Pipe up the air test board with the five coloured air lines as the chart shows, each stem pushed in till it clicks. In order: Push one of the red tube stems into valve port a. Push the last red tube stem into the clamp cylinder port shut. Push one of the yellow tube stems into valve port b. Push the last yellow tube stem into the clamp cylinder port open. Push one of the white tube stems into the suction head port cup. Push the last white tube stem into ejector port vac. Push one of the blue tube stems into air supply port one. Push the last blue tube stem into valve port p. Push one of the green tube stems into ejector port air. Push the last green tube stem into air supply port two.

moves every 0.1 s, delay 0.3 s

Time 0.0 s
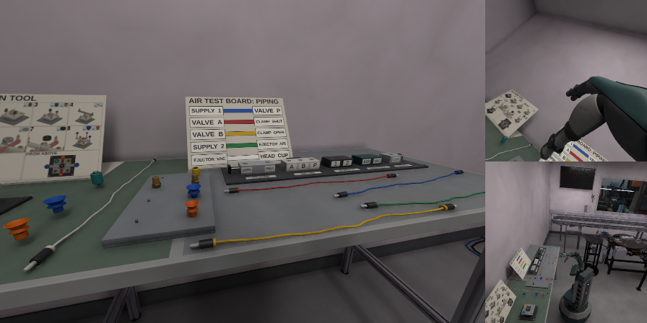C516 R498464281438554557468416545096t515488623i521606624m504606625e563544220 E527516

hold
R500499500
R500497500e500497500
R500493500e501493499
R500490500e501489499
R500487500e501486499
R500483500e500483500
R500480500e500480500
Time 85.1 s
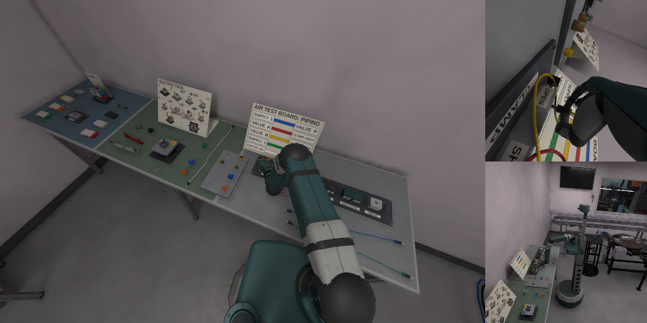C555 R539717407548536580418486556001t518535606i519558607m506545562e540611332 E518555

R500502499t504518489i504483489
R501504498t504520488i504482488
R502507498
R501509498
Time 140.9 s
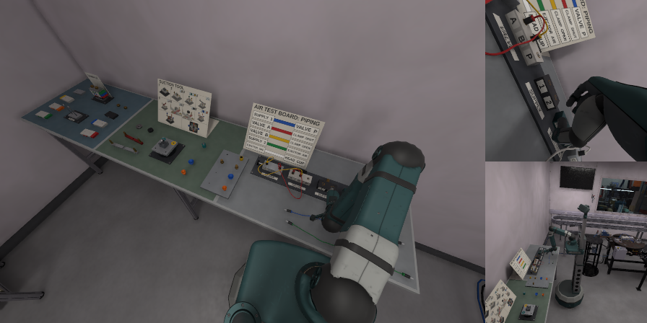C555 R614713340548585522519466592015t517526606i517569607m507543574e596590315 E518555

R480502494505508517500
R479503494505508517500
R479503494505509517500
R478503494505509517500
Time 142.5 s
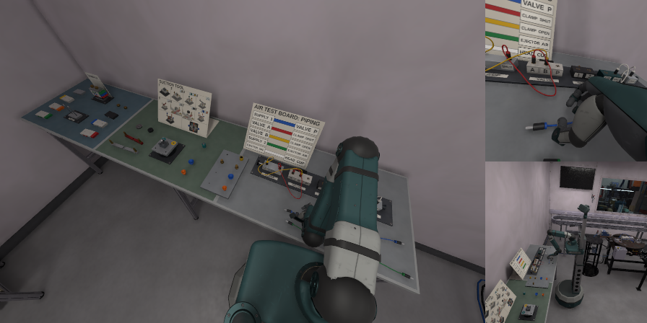C555 R570722329471588538579499562015t517526606i517569607m507543574e579597326 E518555

R500500500500500500500
R499501501
R493506507501496499500
R488511513503493497500
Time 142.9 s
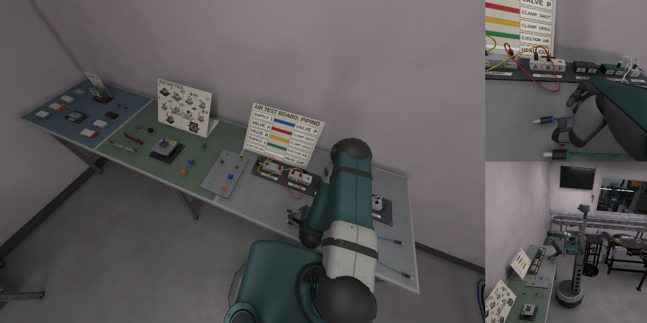C555 R568723329469587539579502561015t517526606i517569607m507543574e576600327 E518555

R488517513503493497500
R490521509502495498500
R495520505501497499500
R498515502
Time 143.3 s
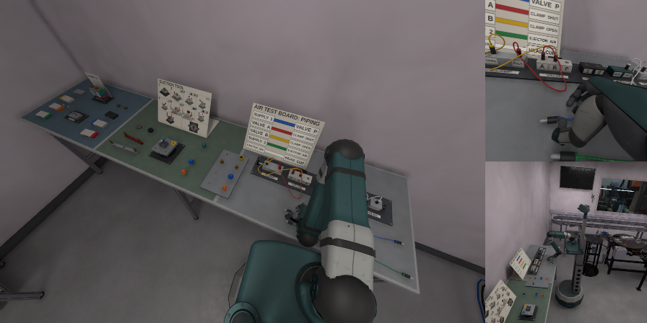C555 R565726332468587539575498566015t517526606i517569607m507543574e573603329 E518555

R499508501
R500503500
hold
Rt499499501
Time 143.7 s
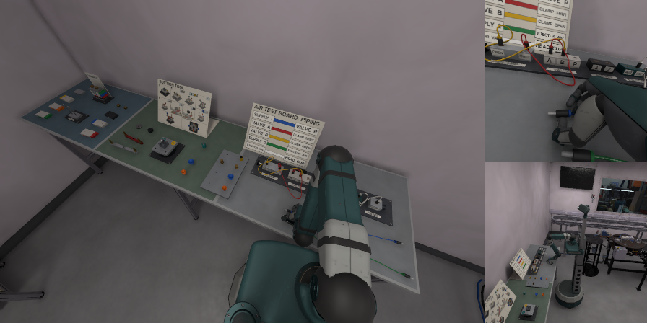C555 R562734334468586539573496569015t518526606i517569607m507543574e570611330 E518555

Rt499504501i500495500
hold
Ri501495500
Ri500495500
Rt499502500i500495500
Rt499502500i500495500
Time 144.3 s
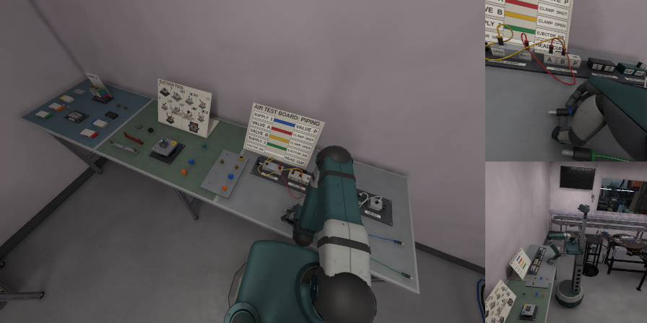C555 R562734334468586538573497569011t518528606i517565608m507543574e570612330 E518555

Rt499503500i500495500
Rt499504501i500495500
Rt500503499i501497498m500500499
Rt500511495i502490493m500500497
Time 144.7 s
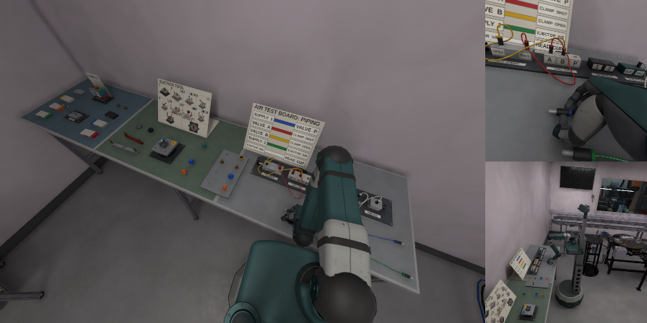C555 R562734334468586538573497569006t518531606i518560608m507543574e570612330 E518555

Rt501518490i504484488
Rt501519489i504483489m500500497
Rt501520488i504482489m500500497
Rt501519489i504483490m500500497
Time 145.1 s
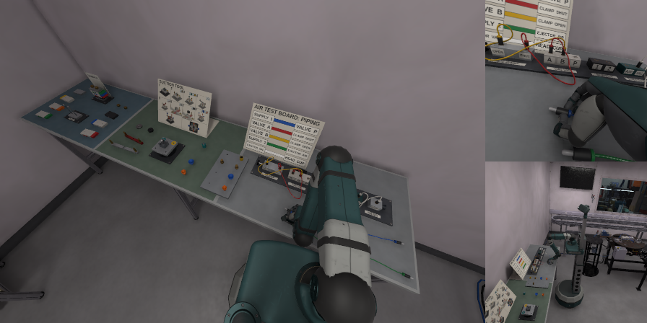C555 R562734334468586538573497569002t519533606i519557607m507543573e570612330 E518555

Rt500515492i503486492m500500497
Rt501517490i504484490m500500497
Rt501519488i504482488m500500497
R500499500t501520487m500500497
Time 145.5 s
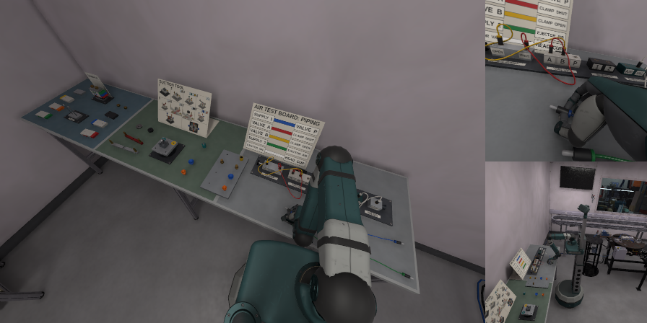C555 R563734334468586539573496569001t519534606i519556607m507544569e570612330 E518555

R501490501500499499500m500500497
R503480503500497496500t501518489i504482489
R506473507500494492500t500514492i503486492m500501498
R508472510500492489500t500510494i502489494m500501498
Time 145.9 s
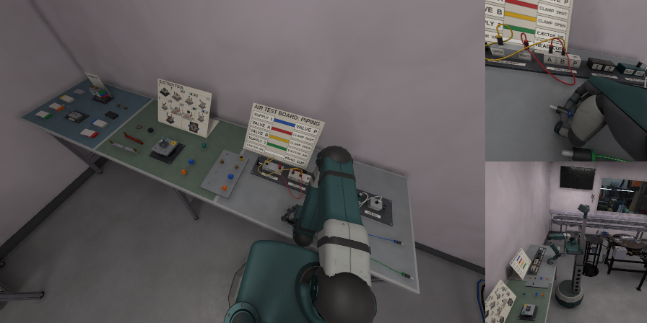C555 R563734334468587539573496569001t519534606i519556607m507544566e570612330 E518555

R510474512500491487500t500509495i502491495
R511477513500490485500m500501499
R512479513500489484500
R512481512500490484500
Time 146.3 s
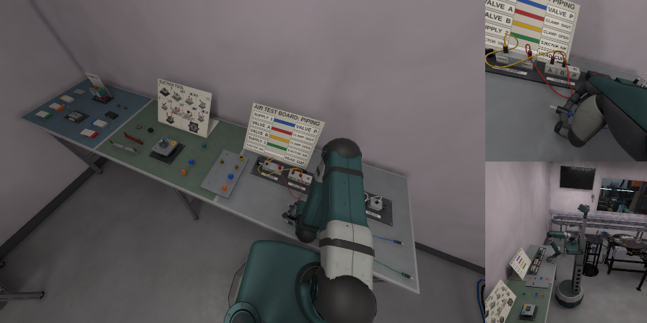C555 R565724337474590536567489574001t519534606i519556608m507544563e571601329 E518555

R513482513500490484500
R514483513499490484500
R514484513499490484500
R515486512499491484500
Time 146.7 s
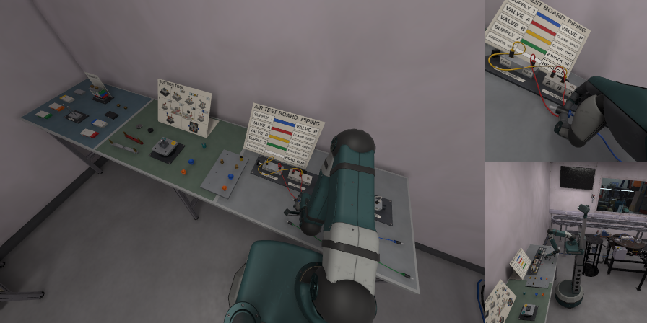C555 R571715342490594533551476583002t519534606i519556608m507545562e573590326 E518555

R516487512499491483500
R518488512499492483500
R519490512498492483500t500511494i501490495m500500501
R519491512498492483500t500509494i501491495
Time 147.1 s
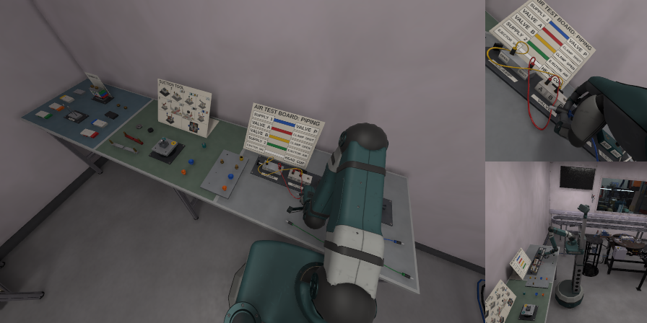C555 R577709347508595531532468589002t519534606i519556608m507545562e574582323 E518555

R520493512498493483500
R520495512498493483500t500510494i502490495
R520497513498493483500i502491496
R519498514498493482500t500512493i502489494
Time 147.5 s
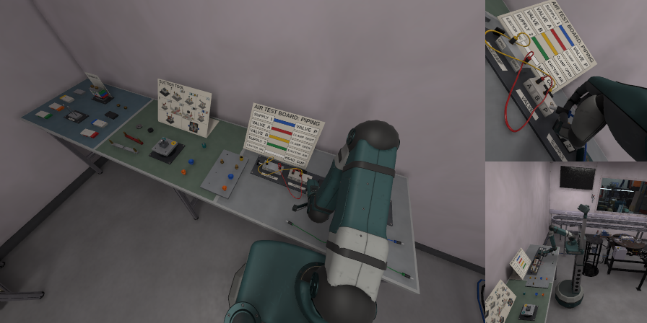C555 R586704352527591531512465593002t519534606i519556608m507545562e576578320 E518555

R519499515497493482500t500509494i501491495
R519500516497493483500
R518501516497493483500
R518502516497493482500
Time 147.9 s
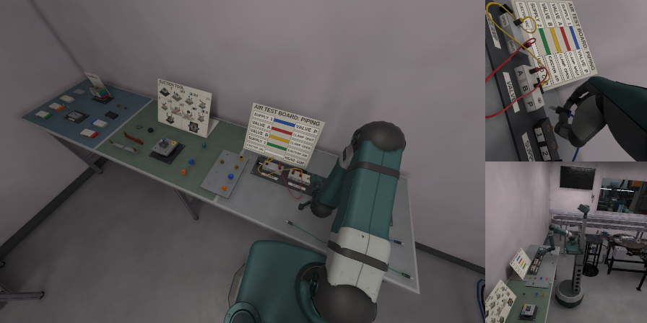C555 R595702358546583532493467594002t519534606i519556608m507545563e578578319 E518555

R518502516497494482500
R518502516497494483500
R518503515497494483500
R517505515497495483500
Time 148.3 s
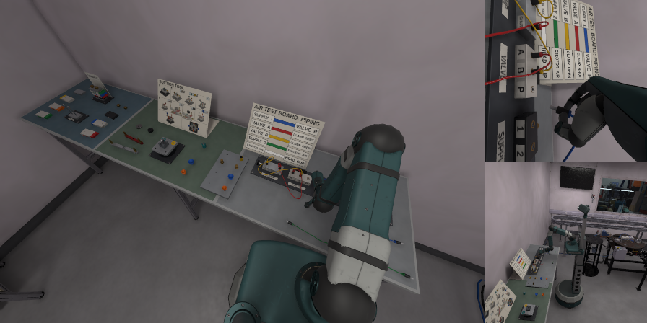C555 R603702365563570534476476594002t519534606i518556608m507545563e580581320 E518555

R514509513497496486500
R511510510498497489500
R506507505499498494500
hold
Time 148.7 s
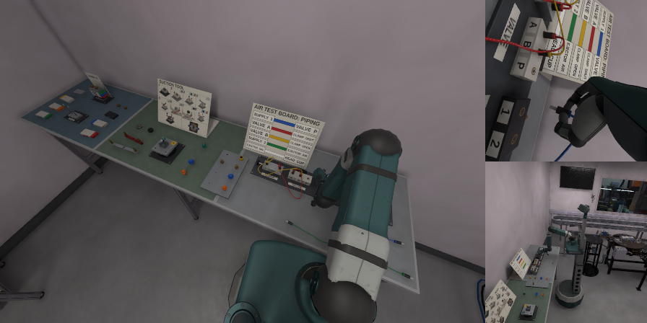C555 R611703371575554537463488592002t519534606i518556608m507545563e583586321 E518555

hold
R500499500500500500500
hold
R500500500
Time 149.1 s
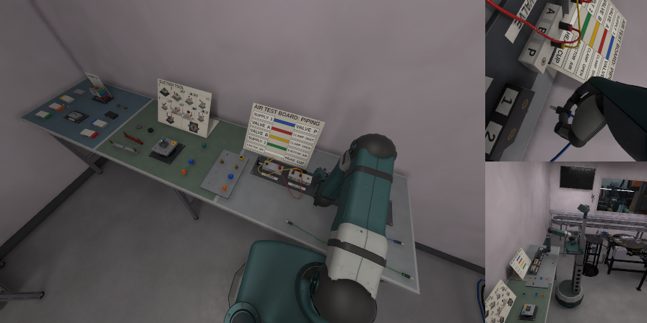C555 R615706374579547538460494591002t519534606i518556608m507545563e584591322 E518555

hold
hold
hold
hold
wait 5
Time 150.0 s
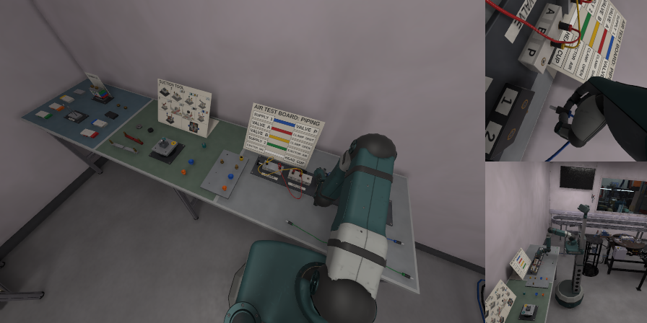C555 R615706374579547538460494591002t519534606i518556608m507545563e584591322 E518555

hold
hold
R502506494501501499500
R503511490502501498500
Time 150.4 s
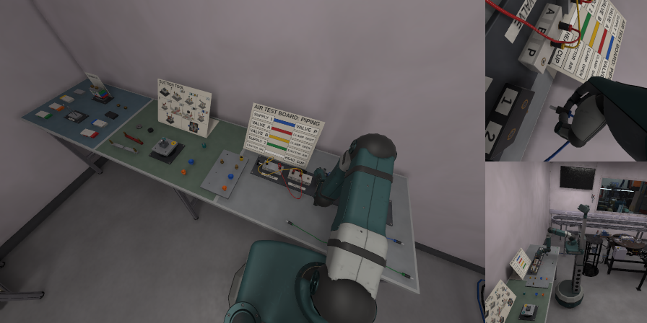C555 R615706374579547538460494591002t519534606i518556608m507545563e584591322 E518555

R502514491
R502512495
R501510497
R500508498
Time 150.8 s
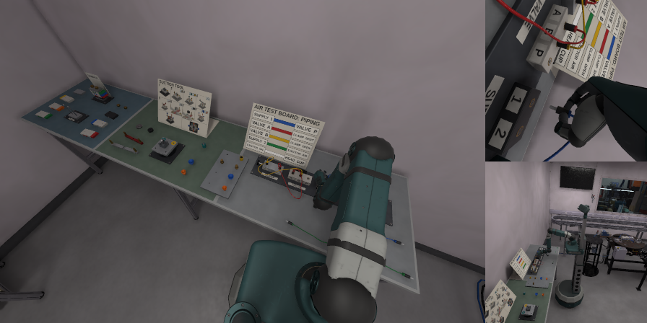C555 R615708372580545538460493592002t519534606i518556608m507545563e585594322 E518555

R500507499501500500500
R500506500
R500506500500500500500
R500506500
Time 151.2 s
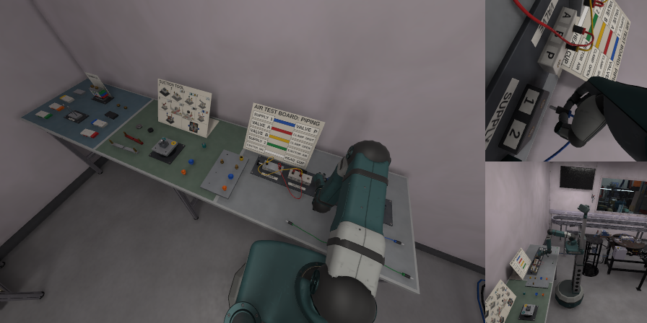C555 R616713370581545538461493592002t519534606i518556608m507545563e586598323 E518555

R500505500
R500505500
R500506500
R500506500
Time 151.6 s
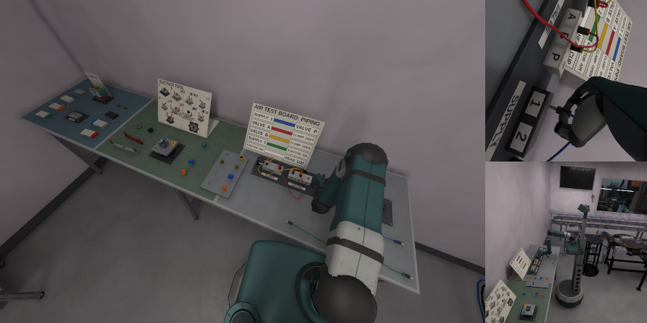C555 R616715370581545538461493592002t519534606i518556608m507545563e586601323 E518555

hold
R500502500t501512493i502490495
Rt501514491i503488493
Rt501516490i503486492
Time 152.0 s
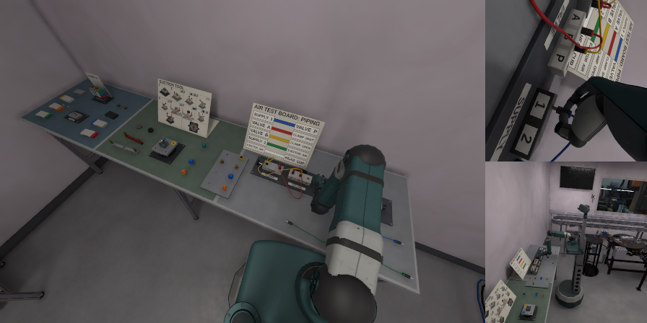C555 R616717371581545538461493592002t518534606i518556608m507545563e586604324 E518555

R500502500t502519488i504483490
R500504499t502520486i504481488
R500507498
R500508499
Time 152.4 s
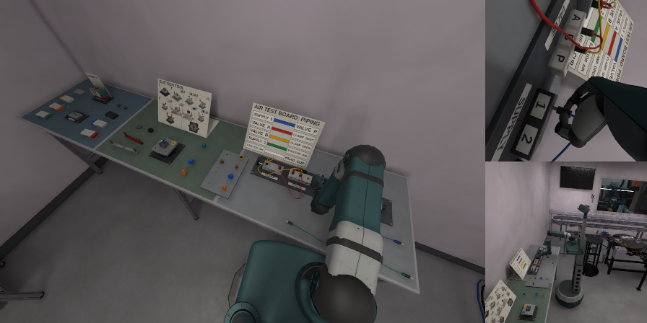C555 R616717371581545538461493592002t518534606i518557608m507545563e586604324 E518555

R500509499
R500511498
R500512498
hold
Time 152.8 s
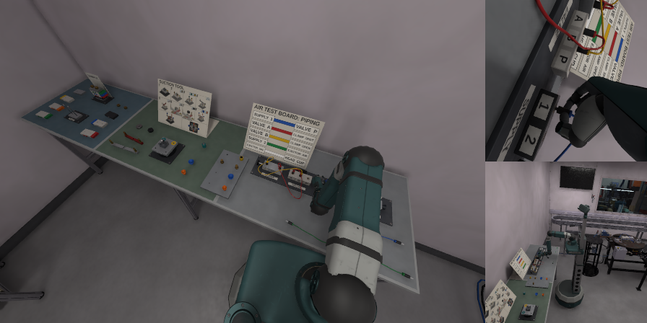C555 R616719370581544538461492592001t518535606i519557608m507545563e586605324 E518555

Rt504518488i505480485
R500507499
hold
R500506499
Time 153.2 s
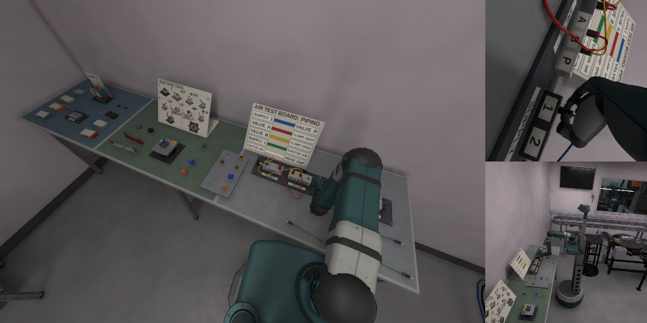C555 R616720370581544538461492592001t516536605i518557608m507545563e587607324 E518555

R500504500
R500501501
R500499501
R500497501
R500497501
hold
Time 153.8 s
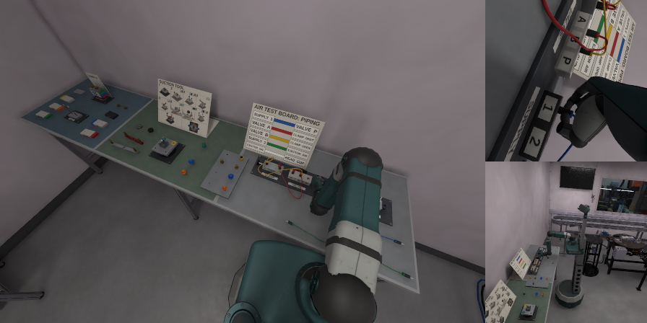C555 R616720370581545538461493592001t517536605i518557608m507545563e586607324 E518555

hold
Rt501510494i502489494
Rt499500500i500499500
Rt500498500i500502500
Rt500496501i500504500
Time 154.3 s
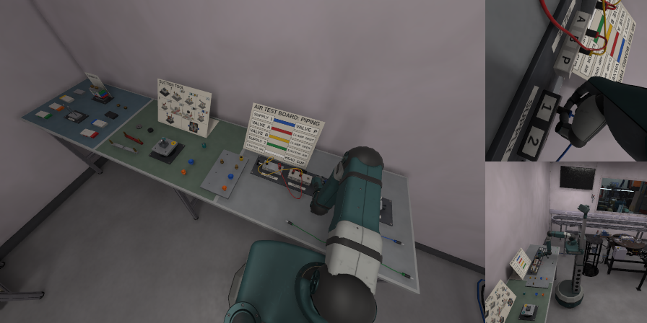C555 R616720370581545538461493592001t518535606i518557608m507545563e586606324 E518555

Rt499492499i499509499m500499503
Rt499492500i499509499m500499506
Rt499497500i499505500
Rt500501500m499500506
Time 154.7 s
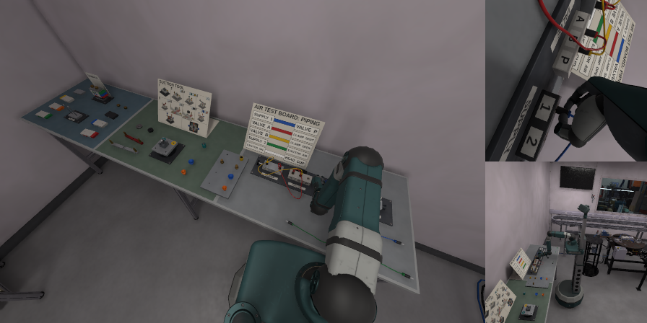C555 R616719370581545538461493592005t518532607i518559608m507545563e586606324 E518555

Ri500499500m499500505
Rm500499505
Rm500500502
Rm500500502
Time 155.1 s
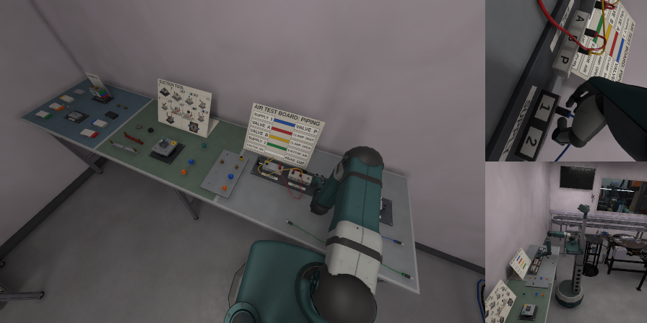C555 R616719370581545538461493592014t517527607i517567608m507544569e586606324 E518555

hold
R496497498500499500500
R488491494500498500500
R488484486500499501500
R499478477499502502500
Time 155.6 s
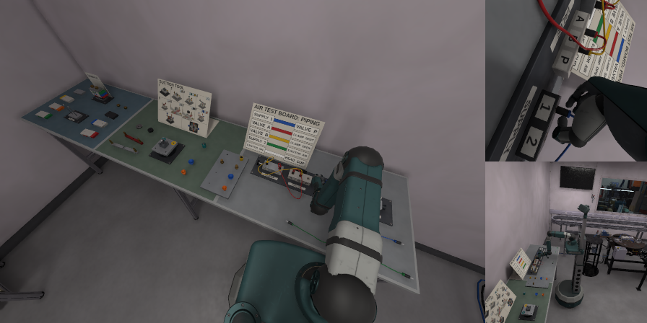C555 R616719370581545538461493592012t518528606i517566608m506544574e586606324 E518555

R515481471498507504500
R530491466498511505500
R539499464498513506500
R543502463497515507500
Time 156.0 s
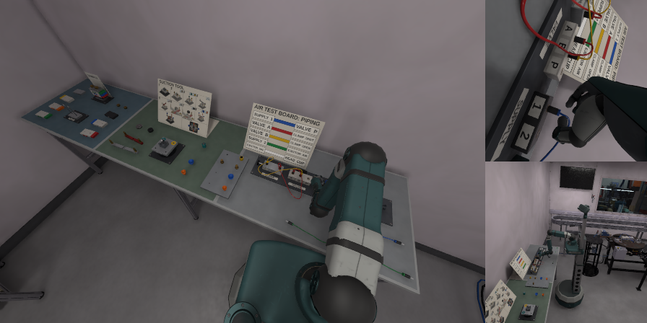C555 R612713365580546538461493592012t518528606i517566608m506544574e586599323 E518555

R544503462497516508500
R543503463498516509500
R543504463498516510500
R544504463498517510500
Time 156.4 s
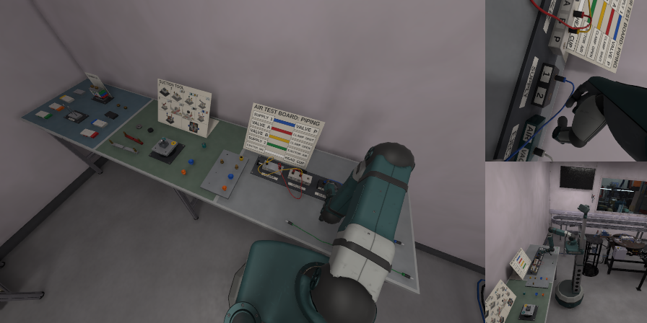C555 R626712350581554522478493597012t518528606i517566608m506544574e596593316 E518555

R544503463499517510500
R543503463499517510500
R544504463499517510500
R544504463500517509500
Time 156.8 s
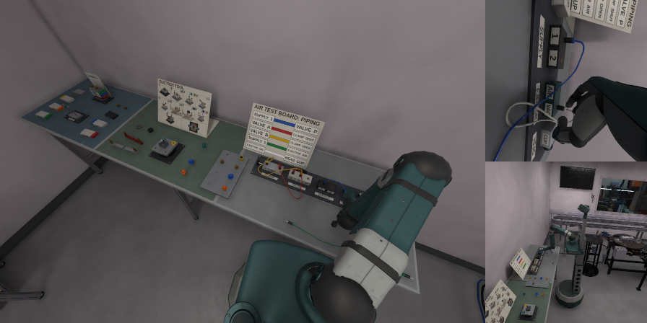C555 R644714334575566502502494600012t518528606i517566608m506544574e607589305 E518555

R544504462500516509500
R543504461500516508500
R543505461501515507500
R542507462501515507500
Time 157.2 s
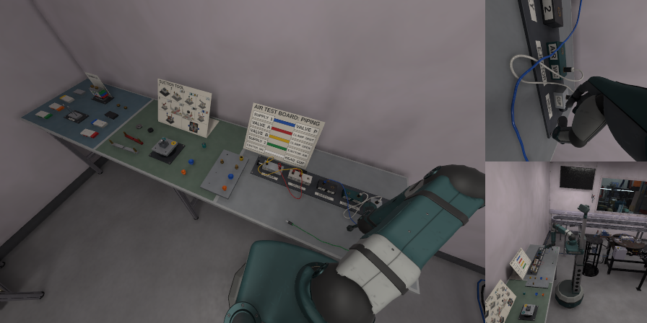C555 R661716318563576485527497596012t518528606i517566608m506544574e616586293 E518555

R538509467501512506500
R529512474500509504500
R518510483500506502500
R508505492500503501500
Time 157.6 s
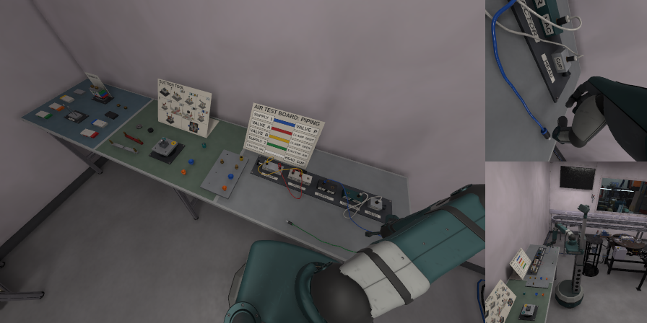C555 R678719302550583473548500588012t518528606i517566608m506544574e623587281 E518555

R502501498
hold
hold
R501509499
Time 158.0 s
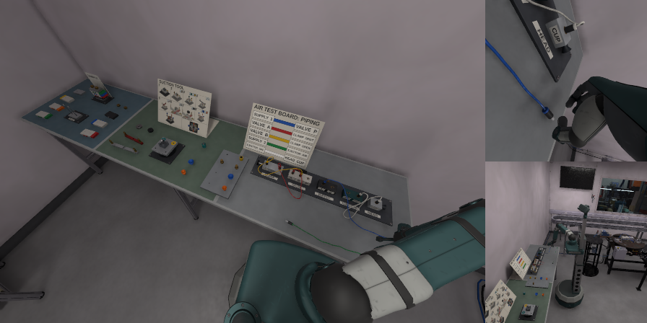C555 R686723294543585469556502583012t518528606i517566608m506544574e627591276 E518555

R501517499
R501521499
R500519500
R500516500
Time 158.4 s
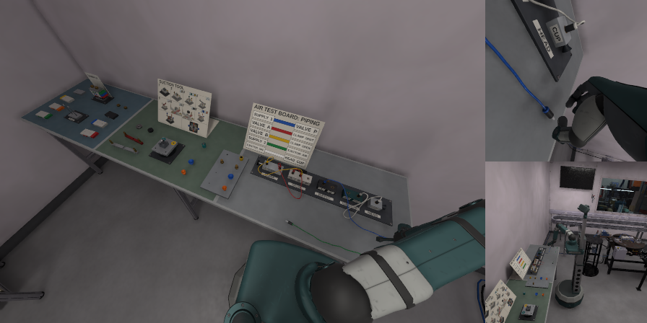C555 R687724294543585469556502583012t518528606i517566608m506544574e627592276 E518555

R500513500
hold
hold
R499502500
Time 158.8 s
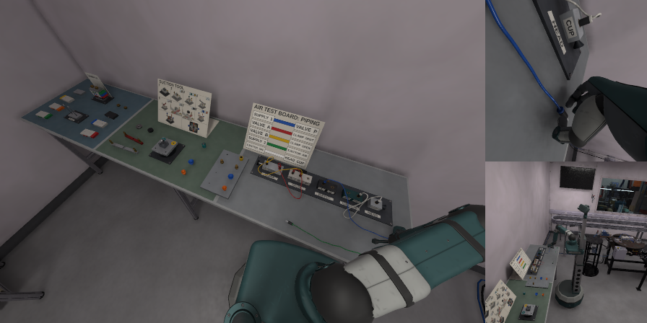C555 R687732294543585469556502583012t518528606i517566608m506544574e629600276 E518555

hold
Rt500505500i500496501
hold
Ri500496501
Rt500502500i500495500
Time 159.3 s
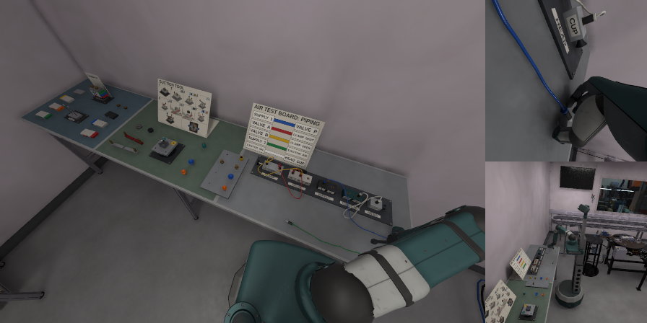C555 R687733294543585469556501583012t517528606i517566607m506544574e629601276 E518555

R499502499i501495500
Rt500502500i501495500
Rt500502500i500496501
Rt500502499i500497499
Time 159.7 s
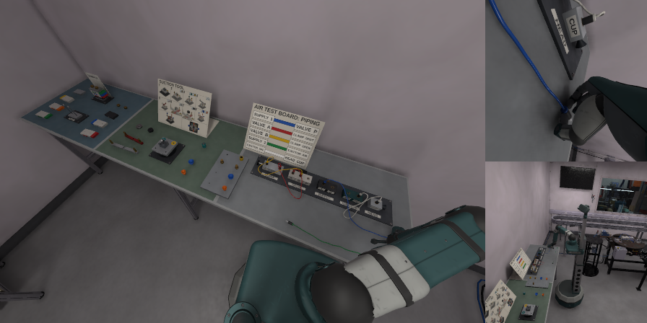C555 R687733294543585469556501583005t518533606i518561607m506544574e629601276 E518555

Rt502510494i502490494m500500497
Rt503517489i504484489
Rt502518489i504482488m500500497
Rt502520488i504481488m500500497
